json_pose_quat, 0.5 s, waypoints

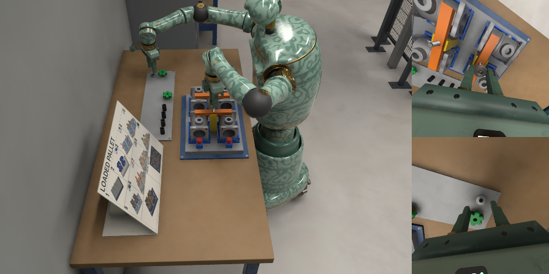R 664 -197 55, 0 -1 -100, 50 -87 1, 46. L 366 232 173, -1 0 -100, -25 97 0, 27. Base. Camera 439 1333 1104, -3 -70 -72, -100 3 0
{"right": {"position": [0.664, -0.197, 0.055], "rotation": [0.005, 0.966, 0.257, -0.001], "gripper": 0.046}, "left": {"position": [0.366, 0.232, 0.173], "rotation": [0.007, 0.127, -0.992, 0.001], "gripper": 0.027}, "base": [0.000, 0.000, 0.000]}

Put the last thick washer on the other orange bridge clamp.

{"right": {"position": [0.664, -0.199, 0.014]}, "left": {"position": [0.366, 0.233, 0.161], "rotation": [0.008, 0.127, -0.992, 0.001], "gripper": 0.000}}
